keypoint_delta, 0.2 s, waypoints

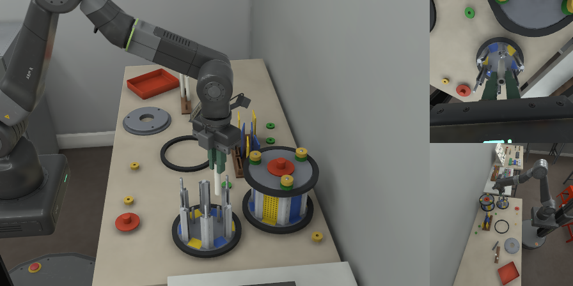R -8 697 862, 0 100 0, 74 0 -68, 13. Base. Camera 903, -1 59 81, 100 2 0

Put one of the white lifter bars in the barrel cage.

R500542500509500491491500509 B500500500
